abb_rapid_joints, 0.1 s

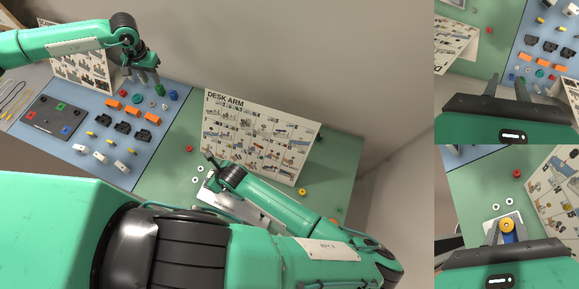R joints 2 55 -53 121 -146 43 -4, 352 -177 105, 27 47 -84, 86 -50 0, 35. L joints 85 21 -97 86 -94 81 -125, 622 47 321, 0 0 -100, 19 98 0, 37. Torso joints 869. Base. Camera 89 -326 968, 41 15 -90, 11 -99 -11
T_ROB_R: MoveAbsJ [2.0,54.8,-52.8,121.2,-145.6,42.9,-3.5], vmax, fine, tool0;
T_ROB_R: g_MoveTo 34.9;
T_ROB_L: MoveAbsJ [84.6,20.6,-96.9,85.7,-94.5,81.0,-125.3], vmax, fine, tool0;
T_ROB_L: g_MoveTo 36.5;
Set_torso [869.3];
Set_base [0.0,0.0,0.0];

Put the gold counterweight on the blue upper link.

T_ROB_R: MoveAbsJ [2.0,54.8,-52.8,121.2,-145.5,42.9,-3.6], vmax, fine, tool0;
T_ROB_R: g_MoveTo 45.7;
Set_base [0.0,0.1,0.0];
